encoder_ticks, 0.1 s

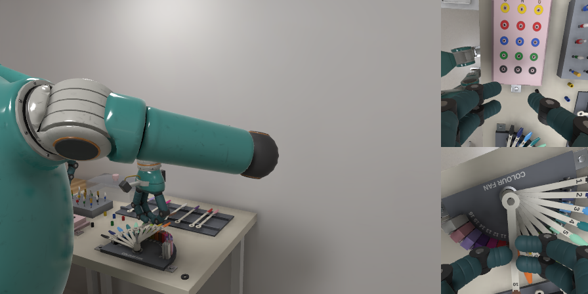R joints 56 62 -56 130 74 -94 11, 324 -199 69, -1 -2 -100, 43 90 -2, 2, tips 0 -11 129, 12 9 130, -12 9 131. L joints 101 51 -88 125 -87 75 84, 331 79 143, 0 1 -100, 99 -16 0, 29, tips 0 24 146, 12 -22 147, -12 -22 147. Torso joints 483. Base. Camera -436 -586 474, 94 25 -23, 26 -96 1
2686,2752,1412,3524,2887,982,2176,2,0,-11,129,12,9,130,-12,9,131,3192,2624,1048,3465,1056,2903,3008,29,0,24,146,12,-22,147,-12,-22,147,483,0,0,2048

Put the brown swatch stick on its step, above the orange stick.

2675,2764,1415,3531,2887,990,2173,0,0,-8,127,12,6,129,-12,6,129,3193,2623,1048,3465,1056,2903,3008,29,0,24,145,12,-22,147,-12,-22,147,483,0,0,2048
